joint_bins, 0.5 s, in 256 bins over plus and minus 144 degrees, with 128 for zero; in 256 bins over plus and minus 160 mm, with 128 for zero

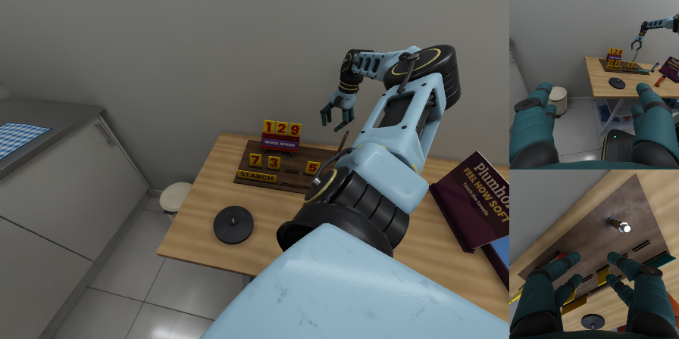R joints 22 111 -58 54 -51 77 -44, 216 -755 1018, 3 2 -100, -98 20 -2, 36, tips 19 -26 131, 19 26 131, -19 26 131, -19 -26 131. L joints 10 54 9 100 -53 83 -143, 454 261 1114, 19 -95 -26, -95 -24 18, 112, tips 19 66 131, 19 -66 131, -19 -66 131, -19 66 131. Torso joints 727. Base. Head -54 47. Camera 99 -65 1427, 40 -55 -73, -81 -59 0

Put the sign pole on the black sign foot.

131 127 120 124 131 127 120 84 128 128 128 128 128 128 128 128 128 128 128 128 128 128 128 128 128 128 128 255 128 128 128 128 128 128 128 128 128 128 128 128 128 128 128 128 128 128
